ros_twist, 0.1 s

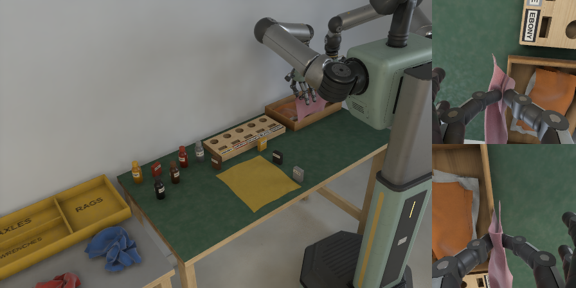R 506 -141 202, -5 0 -100, -99 -14 5, 0, tips 0 -19 144, 23 77 145, 0 -1 144, -23 77 145. L 497 51 203, -5 0 -100, 99 14 -5, 0, tips 0 8 144, 23 -78 145, 0 -10 145, -23 -77 145. Base. Camera -824 1104 1083, 75 -34 -57, -45 -89 -6

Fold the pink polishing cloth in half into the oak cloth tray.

right_twist: {linear: {x: 0.115, y: -0.107, z: -0.017}, angular: {x: 0.00, y: 0.00, z: 0.00}}
right_gripper: {position: 0.000}
right_thumb: {thumb_x: 0.000, thumb_y: 0.000, thumb_z: 0.000}
right_index: {index_x: 0.000, index_y: 0.000, index_z: 0.000}
right_middle: {middle_x: 0.000, middle_y: 0.000, middle_z: 0.000}
right_ring: {ring_x: 0.000, ring_y: 0.000, ring_z: 0.000}
left_twist: {linear: {x: 0.142, y: -0.098, z: -0.015}, angular: {x: 0.00, y: 0.00, z: 0.00}}
left_gripper: {position: 0.000}
left_thumb: {thumb_x: 0.000, thumb_y: 0.000, thumb_z: 0.000}
left_index: {index_x: 0.000, index_y: 0.000, index_z: 0.000}
left_middle: {middle_x: 0.000, middle_y: 0.000, middle_z: 0.000}
left_ring: {ring_x: 0.000, ring_y: 0.000, ring_z: 0.000}
cmd_vel: {linear: {x: 0.000, y: 0.000}, angular: {z: 0.00}}
